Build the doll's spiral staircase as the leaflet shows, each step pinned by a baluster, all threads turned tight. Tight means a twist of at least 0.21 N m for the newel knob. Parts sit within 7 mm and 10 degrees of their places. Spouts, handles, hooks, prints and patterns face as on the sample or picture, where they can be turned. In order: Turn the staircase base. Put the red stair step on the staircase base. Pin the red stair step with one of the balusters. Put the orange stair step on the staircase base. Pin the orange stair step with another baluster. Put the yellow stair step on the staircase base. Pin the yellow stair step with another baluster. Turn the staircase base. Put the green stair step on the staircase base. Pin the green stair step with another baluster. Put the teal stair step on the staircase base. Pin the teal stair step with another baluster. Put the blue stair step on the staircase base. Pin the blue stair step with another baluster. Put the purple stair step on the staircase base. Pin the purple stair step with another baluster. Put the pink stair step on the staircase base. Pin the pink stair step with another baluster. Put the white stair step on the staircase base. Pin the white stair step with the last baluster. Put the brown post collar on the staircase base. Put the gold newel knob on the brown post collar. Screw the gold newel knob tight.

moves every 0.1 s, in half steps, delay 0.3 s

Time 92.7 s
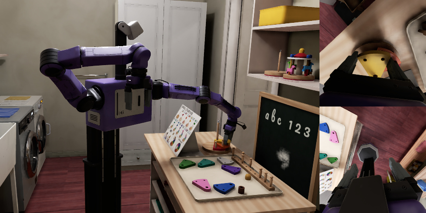C512 R479565545500600500430500428094e397520532 L623662731487599509445500416083e568571683

hold
hold
L497496501
L497480501
L498462499500504500500
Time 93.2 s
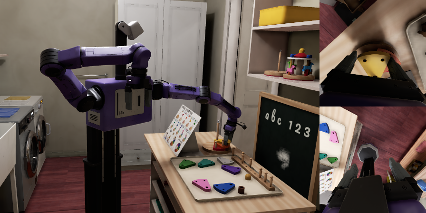C512 R480565545500600500430500428094e397520532 L624662731488599508446500416090e568571683

L498442495497514497500
L496432485494524493500e502434463
L487432465491534491500e497420450
L480440449490538489460e491418439
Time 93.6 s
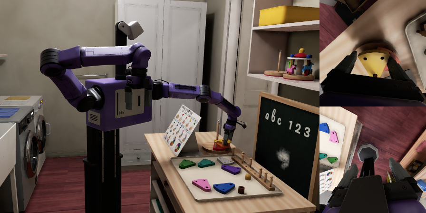C512 R480565546500600500430500428094e397520532 L624660731489599508445500416090e569568682

L474448437489538490460e485420438
L474454437491534491460
L478464448494528495479
L485476462495520497500
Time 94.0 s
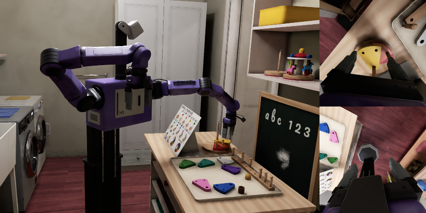C512 R480565546500600500430500428094e397520532 L622648726495600505432500427088e568556674

L490488478496512498500
hold
hold
hold
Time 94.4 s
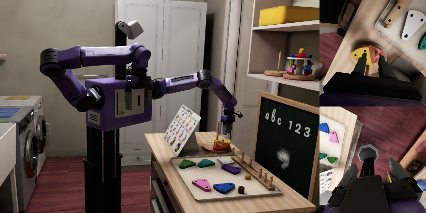C512 R480565545500600500430500428094e397520532 L618642716500600501420501440036e565545666

hold
L500500500
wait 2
B502500495
B509500481
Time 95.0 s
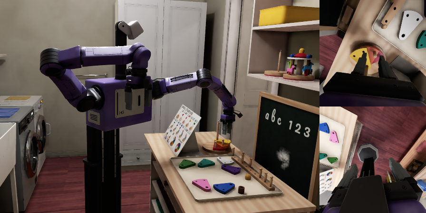C512 R480565545500600500430500428094e397520532 L618641715500600500418500442036e565544665

L502500496 B519499463
B526499453
R501506485 L503498486 B527499457
B521500468
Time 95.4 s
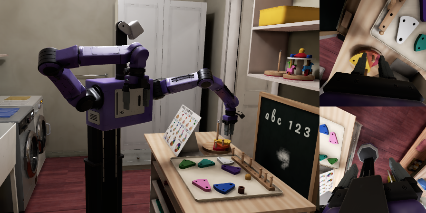C512 R476564544500600499427500431094e395520533 L622641707501600499416500446036e567544661

B512500483
R496494515 L495500517
hold
R500496508 L498500508
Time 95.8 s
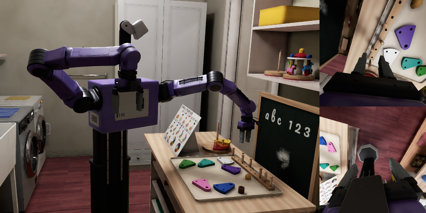C512 R470566529500600501419500441094e386520532 L636641672500600501409501458036e574544634

hold
hold
hold
hold
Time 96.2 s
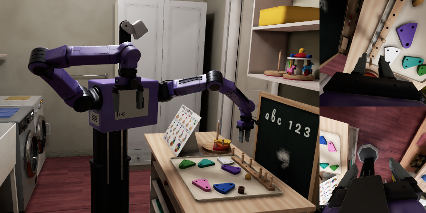C512 R470564532500600499419500441094e387520532 L635641676500600500410500457036e575544634

hold
hold
hold
hold
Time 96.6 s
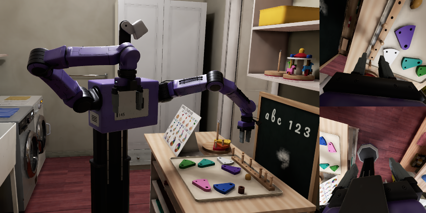C512 R470565530500600500419500441094e387520532 L635641673500600500409500458036e575544633

hold
L499518502
L499538502
L499560502
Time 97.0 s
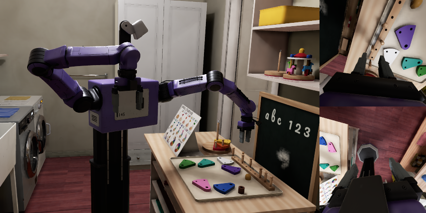C512 R470565530500600500419500441094e386520532 L635641673500600500409500458036e575544633

L500570500
L500572500
L500566500
L500558500e509542506
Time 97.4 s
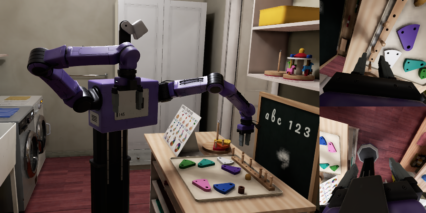C512 R470565531500600500419500441094e386520532 L635648674500600500409500458036e576547634

L500554500e507542504
L500548500
L500542500
L500526500
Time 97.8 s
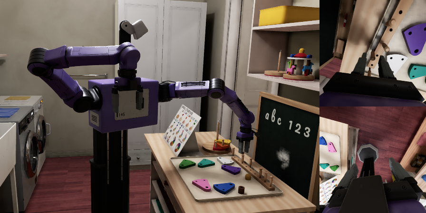C512 R470565531500600500419500441094e386520532 L636659674500600500409500457036e578554636

hold
hold
hold
L500500500500500500464
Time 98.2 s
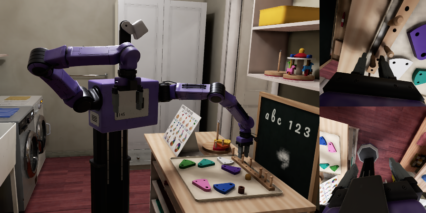C512 R470565531500600500419500441094e386520532 L636666674500600500409500457036e579560637

L500500500
hold
hold
hold
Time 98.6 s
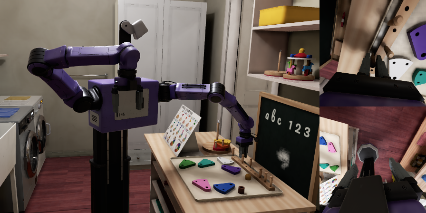C512 R470565531500600500419500441094e386520532 L635666674500600500409500458014e579560638

hold
L500480500
L501458504500498500500
L509436527500488500500
L516432558499478502500
L525442593499470502500
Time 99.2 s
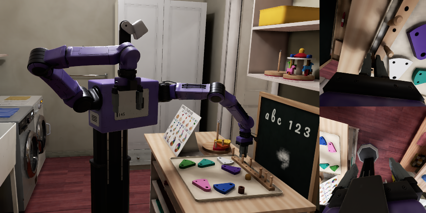C512 R470565531500600500419500441094e386520532 L636665674500600500410500457014e579560637

L528458615499468502500e513510576
L518472629500468500500e513520582
L501478631502468501500
L471478625502468501500
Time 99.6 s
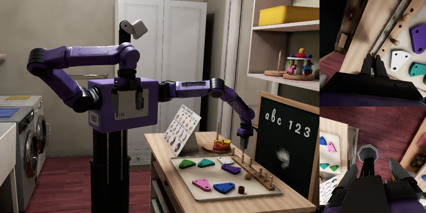C512 R470565530500600500419500441094e386520532 L638654684500600500416500446014e580554642

L445478616502468501500
L425478604500470500500
L420482591500472500500e497480528
L434486569500478500500
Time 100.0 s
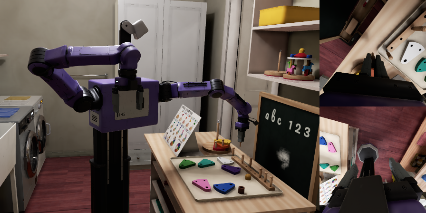C512 R470565531500600500419500441094e386520532 L638650706499600500428499431014e581557656

L451490551501484502500
L474494528
hold
L496500501500500500500
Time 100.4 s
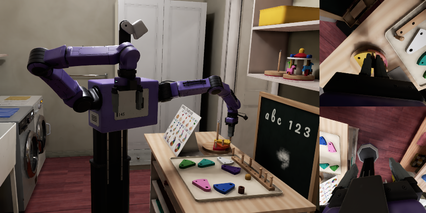C512 R470565531500600500419500441094e386520532 L625647721499600500439499420014e581553662

hold
hold
hold
hold
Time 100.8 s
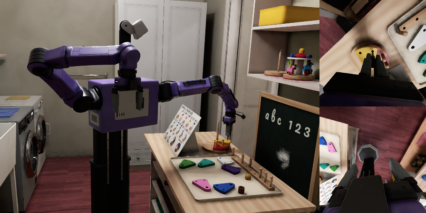C512 R470565531500600500419500441094e386519532 L623646724498600500441499419014e580553663

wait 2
L501510502
L501520502
L499528504499500502500
L499530502
L500530500
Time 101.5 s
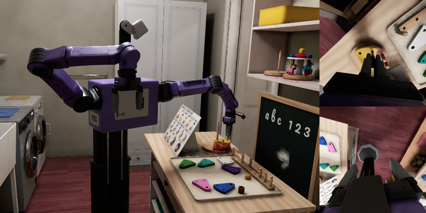C512 R470565531500600500419500441094e386519532 L623647724499600500441499419014e580553663

L501528498
L499530498
L500534500500500500500
L500536500
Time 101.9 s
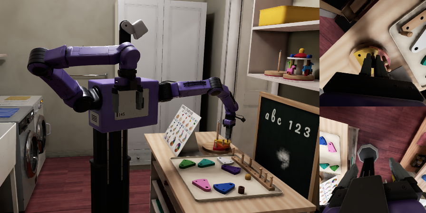C512 R470565531500600500419500441094e386519532 L623652724498600500441499419014e581555665

L500534500
L500526500
hold
hold
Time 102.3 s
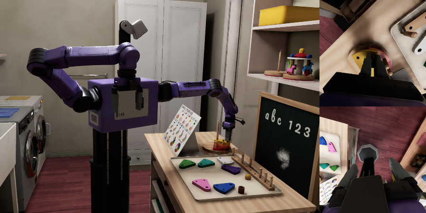C512 R470565531500600500419500441094e386520532 L623656724498600500441499419014e581558666

hold
hold
L501508498
L501502498
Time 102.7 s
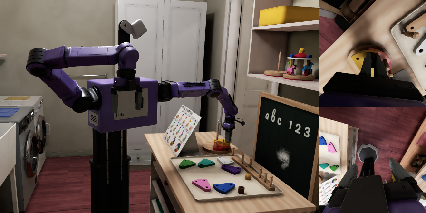C512 R469565530500600500419500441094e386519532 L623657724498600501441499419014e581559667

hold
L501502498500500500512
hold
hold
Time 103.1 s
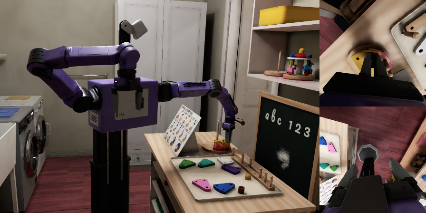C512 R470565531500600500419500441094e386520532 L623657724498600500441499419014e581559667

hold
L498496501
L498480501
L500458500500498500500
L500426500500486500500e498464477
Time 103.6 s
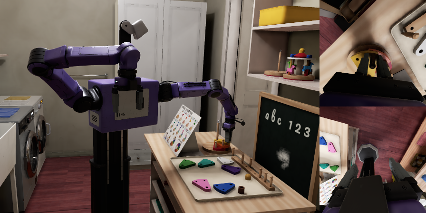C512 R470565531500600500419500441094e386519532 L623657724498600500441499419026e581558667

L498400501500474500514e496454470
L485378510500456500500e491442471
L470368519501444498500e486432474
L450368534501434498500e484432483
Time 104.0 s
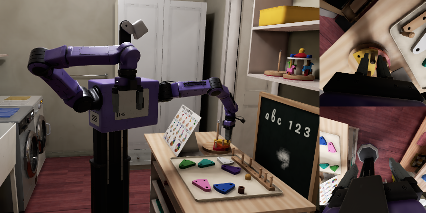C512 R470565531500600500419500441094e386519532 L623651724498600500443499418026e581555665

L434380547501434498500e481438493
L431404550499436498500e485456502
L439434544500442500500
L457474530500452500500
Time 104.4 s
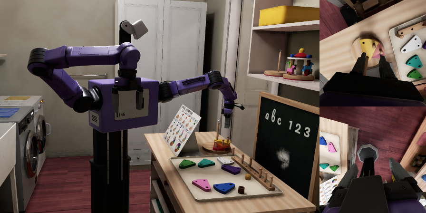C512 R470565531500600500419500441094e387520532 L619630727499600500469500405040e579544660

L477504517500466500500
L492516506500480500500
hold
hold
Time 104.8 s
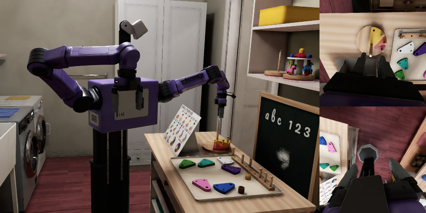C512 R470565531500600500419500441094e387520532 L608616734500600500504500400040e577538660

hold
hold
hold
hold
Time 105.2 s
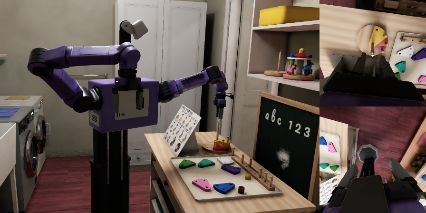C512 R470565531500600500419500441094e386520532 L607618735500600500513500401040e577538661

hold
L498516501
L498536501
L498556501
L499564502
L499570502
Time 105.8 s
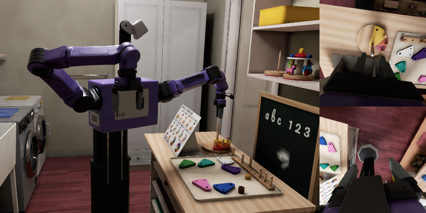C512 R470565531500600500419500441094e386520532 L607619735500600500513500401040e577539661

L500570500
L498560499e508530510
L498548499
L498530499
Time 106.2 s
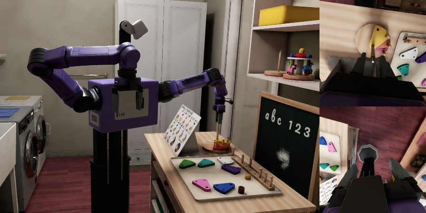C512 R470565531500600500419500441094e386520532 L607629735500600500513500401040e578542663

L500514500
hold
hold
L500498500500500500460
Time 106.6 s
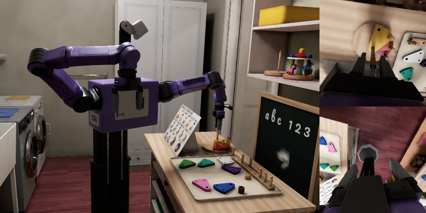C512 R470565531500600500419500441094e386520532 L607639735500600500513500401040e579547665

hold
hold
hold
hold
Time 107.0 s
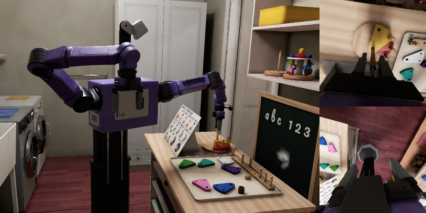C512 R470565531500600500419500441094e386520532 L607639735500600500513500401020e579547665

hold
L500494500
L500488500
L498484499
L496482499500504500500
L494484498500518500500
L496488499500538500500
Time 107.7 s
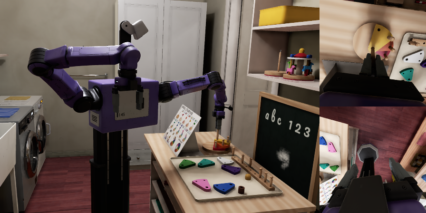C512 R470565531500600500419500441094e386520532 L607639735500600500513500401014e579547665

L498488499500564500500
L498490499498582499500
L498492499498594499500e500498500
L498494499498596499500
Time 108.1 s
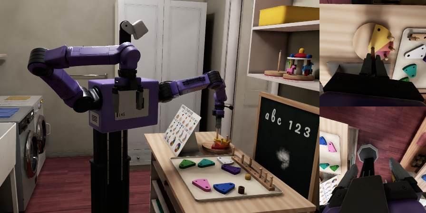C512 R470565531500600500419500441094e387520532 L607637735500600500499500400014e579546665

L499494498500598500500
L499494498500598500500
L499494498500598500500
L498494499500596500500e500500500
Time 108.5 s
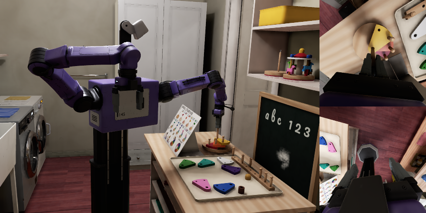C512 R470564531500600500419500441094e386519532 L607637735500600500447500415014e579545665

L496494499500584500500
L496496499500566500500
L499500498500540500500
L498506499
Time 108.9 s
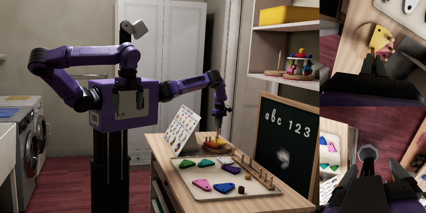C512 R470565531500600500419500441094e386520532 L607637735500600500409500459014e578545665

L498510499
L498508499
hold
hold
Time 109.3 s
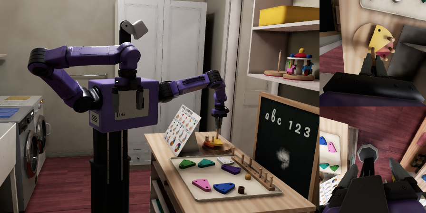C512 R470565531500600500419500441094e386520532 L607638735500600500402500482014e578545665

hold
hold
hold
L498500499
L498506499500502500526
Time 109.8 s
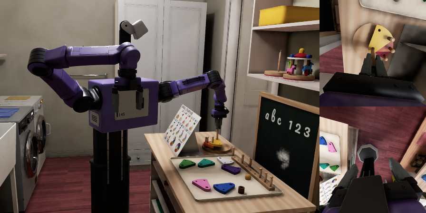C512 R470565531500600500419500441094e386520532 L607639735500600500402500482014e579546666

hold
hold
hold
L499498502
L499480502
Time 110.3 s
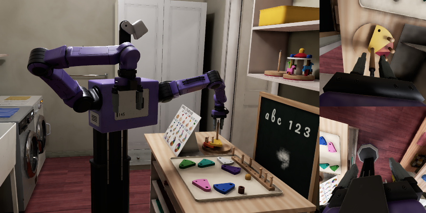C512 R470565531500600500419500441094e386520532 L607639735500600500402500482040e579546666

L500456500
L500426500
L499408496500496500500
L497412479502480501500e490464458
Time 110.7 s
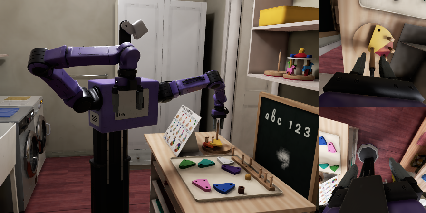C512 R470565531500600500419500441094e386520532 L607638736500600500402500483040e579546666

L496434451503460503500e492470436
L494476414503442503500e493482409
L494512383505430503500
L491542363505424503500
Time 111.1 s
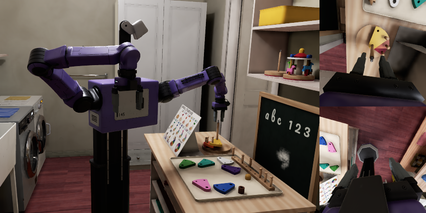C512 R470565531500600500419500441094e387520532 L606624734500600501403500476040e577539662

L488554356507424506500
L480562358505424505500e474512394
L468566361504424507540e470516401
L451568371502422507540e468516411
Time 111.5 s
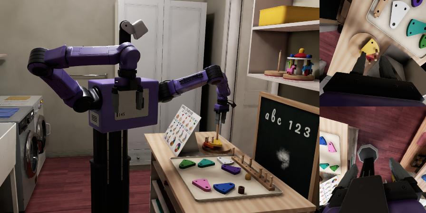C512 R470565531500600500419500441094e386519532 L605626714498600504420500440040e575537644

L437570380502420507540e465510422
L416570395502420507519e467506437
L400568407500420506500e470502451
L384566424500422508500e478498467
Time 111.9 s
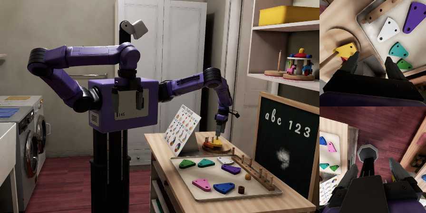C512 R470565531500600500419500441094e386520532 L600637690492600504455500410080e570539626

L374564438498422508500e486494482
L365564448498424508500e498496499
L363562454498428508500e510498517
L370558459498434508500e520504526
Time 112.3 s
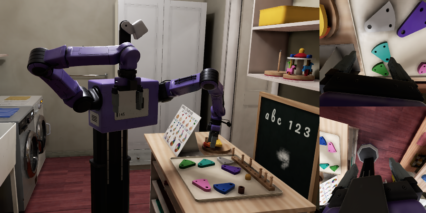C512 R470565531500600500419500441094e387519532 L582649675487599500502500400094e565540617

L386550464497442505500e526510534
L410538474497454503500e525514529
L437526481499468504500
L466514489499482502500
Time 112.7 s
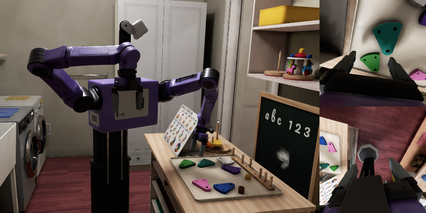C512 R470565531500600500419500441094e387520532 L559660667484599493543500410094e565539618

hold
hold
hold
hold
